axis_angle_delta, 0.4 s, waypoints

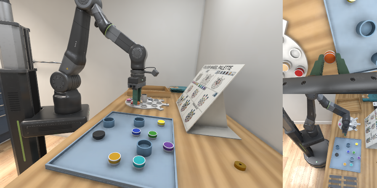R 410 -265 72, 0 -1 -100, -64 -77 0, 29. Camera 227 -847 249, 32 92 -22, 95 -32 5

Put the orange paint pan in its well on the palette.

position: 5.9 7.2 -0.3; rotation: 0.74 -0.66 0.11 0.4; gripper: 0.0
